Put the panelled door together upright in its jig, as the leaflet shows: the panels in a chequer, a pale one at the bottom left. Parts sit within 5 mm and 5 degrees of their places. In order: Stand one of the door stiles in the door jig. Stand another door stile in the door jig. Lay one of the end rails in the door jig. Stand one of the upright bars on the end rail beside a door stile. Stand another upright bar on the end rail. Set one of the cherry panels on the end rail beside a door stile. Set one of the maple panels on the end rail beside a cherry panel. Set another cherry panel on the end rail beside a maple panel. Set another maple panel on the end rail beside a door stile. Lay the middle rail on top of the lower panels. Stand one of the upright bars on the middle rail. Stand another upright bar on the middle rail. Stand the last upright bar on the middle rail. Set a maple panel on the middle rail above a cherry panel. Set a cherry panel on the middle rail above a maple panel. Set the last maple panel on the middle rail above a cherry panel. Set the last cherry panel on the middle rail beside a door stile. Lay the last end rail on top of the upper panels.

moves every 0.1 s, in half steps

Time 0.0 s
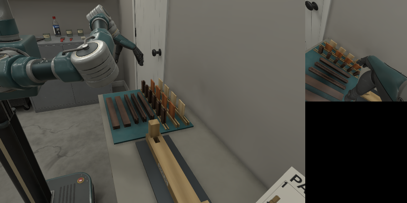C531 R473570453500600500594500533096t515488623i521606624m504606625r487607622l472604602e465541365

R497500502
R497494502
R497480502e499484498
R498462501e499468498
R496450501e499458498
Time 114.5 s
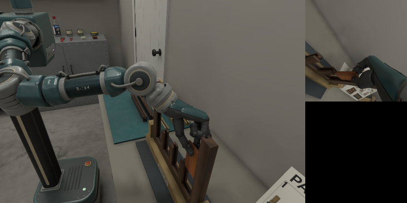C531 R530585334519587454595496531001t515538624i524553626m506555625r490543556l478542551e417553350

R498538504
R498550504
R497560502
R498560501
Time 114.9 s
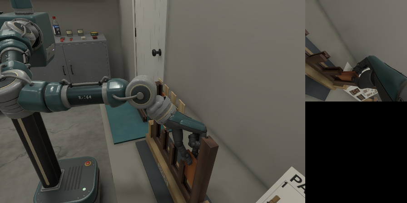C531 R530595334519587454595496531001t515538624i524553626m506555625r490543556l478542551e416556351

R498552501
R497544502
R497530502t503513495i497491496m500495498
R497520502
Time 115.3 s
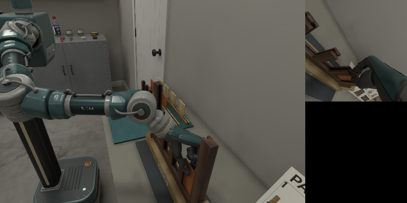C531 R530605334519587454595496531001t516538624i524553626m506555625r490543556l478542551e416559351

R497506502
hold
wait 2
Rt501507498i499496499m500498499
Rt500500501i500499500m500499500
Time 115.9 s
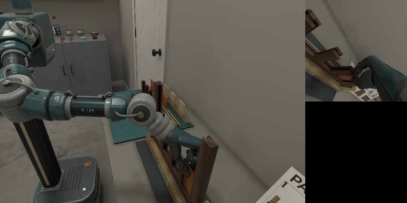C531 R530606334519587454595496531002t515538624i523554626m507555625r490543556l478542551e416559352

Rt500499500i500501500m500501500
Rt500499500i500502500m500502500
Rt501499499i500503500m500503500
Rt501498500i500503500m500503500
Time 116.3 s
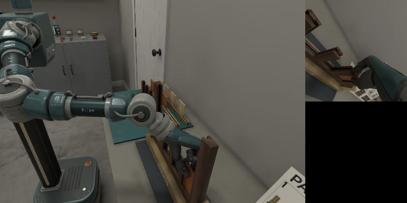C531 R530606334519587454595496531005t515536625i524555626m507556625r490543556l478542551e416559352

Rt500493500i500509500m500507500r500498503l500499503
Rt500494500r500497504
Rr500498506l501498506
R497498502t500499500l501499503
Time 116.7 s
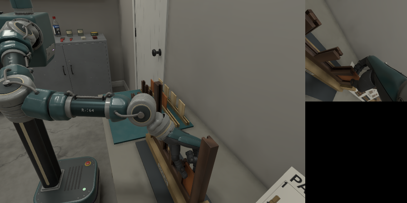C531 R530606334519587454595496531019t515529624i524564626m507564625r490540560l478540554e416559352

Rm499501500
Rr500500502l500500502
Rr500500502
Rr500500502
Rr500500502l501500502
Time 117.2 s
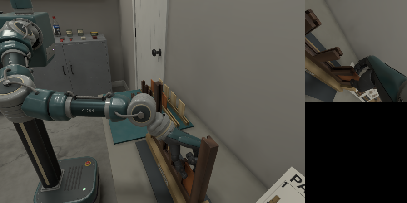C531 R530606334519587454595496531020t515529624i524565626m506564625r490540565l479540559e416559352

hold
hold
R497486502
R496470505
R496446515l500499500
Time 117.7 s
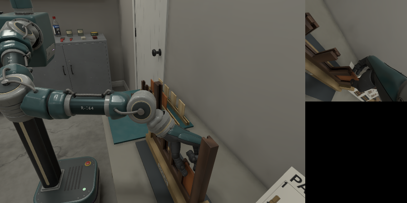C531 R530603334519587454595496531020t515529624i524565626m506564625r490540566l479540559e416559351

R497432531
R498428557
R499436583
R498444600
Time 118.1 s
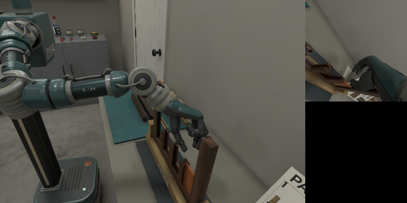C531 R530591344519587454595496531020t515529624i524565626m506564625r490540566l479539559e416556351

R501450608503500501500
R503460611504500502500
R505470613507498503500
R506484615508498504500e541512532
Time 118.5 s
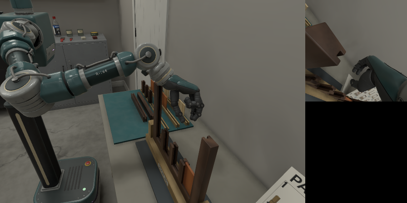C531 R531582369518588457595496531020t515529624i524565626m506564625r490540566l479539559e422557355

R506494615511498505500e545514537
R508504615512498507500e545516542
R510512617512498507500
R511518616512498507500
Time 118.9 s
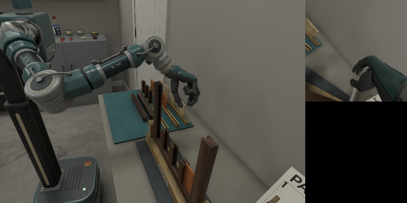C531 R532584392515592464595497532020t515529624i524565626m506564625r490540566l479539559e431560363

R512520613511498505500
R512528610511498505500
R512530610508498504500
R512536610507498503500
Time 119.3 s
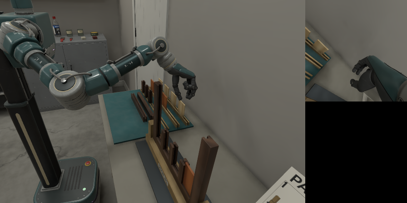C531 R535589414512595470594499533020t515529624i524565626m506564625r490540566l479539559e439565374

R514538609507498503500
R513544605
R515546604506500501500
R513548605504500502500e527516571
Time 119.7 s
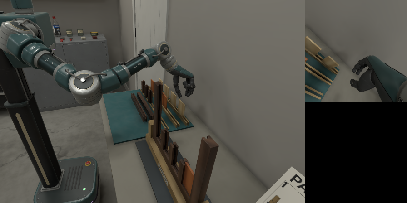C531 R538599435510596474594499534020t515529624i524565626m506564625r490540566l479539559e446570388

R513548600504500502500e525512572
R511550584503498501500
R507552563503498501500
R502546535
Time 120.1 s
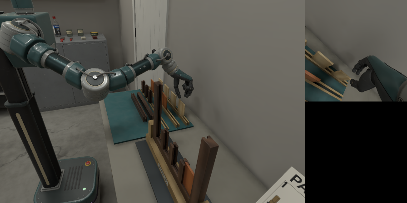C531 R541609451509597476594500534020t515529624i524565626m506564625r490540566l479539559e450573401

R499534513502500499500
R497518502
hold
hold
hold
